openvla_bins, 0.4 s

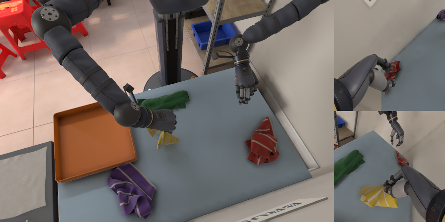R -8 55 725, 3 45 89, 96 -27 11, 0, tips 14 37 125, 24 48 125, 5 50 125, -10 43 56, -22 41 51. L 312 -54 817, 15 77 62, -8 -62 78, 25, tips 15 -26 124, 24 -67 126, 6 -67 126, -10 -40 66, -21 -39 60. Base. Camera 847, -3 -45 -89

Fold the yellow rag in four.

97 136 127 127 123 129 0 128 128 128 128 128 128 128 128 128 128 128 128 128 128 128 128 128 128 128 128 128 67 128 128 128 128 128 128 128 128 128 128 128 128 128 128 128 128 128 128
